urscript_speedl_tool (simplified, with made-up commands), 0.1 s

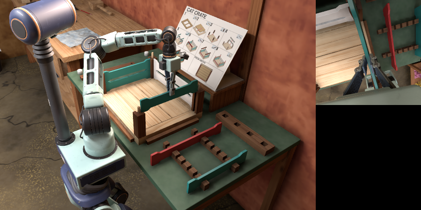R 64 762 1178, 5 100 -8, 55 -9 -83, 10. Base. Camera 1001, 0 58 81, 100 0 0

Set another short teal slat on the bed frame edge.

speedl(in_tool([0.002, 0.015, 0.039, 0.24, 0.03, 0.00]), a=5)
rq_move(254)
set_base([0.000, 0.000, 0.00])
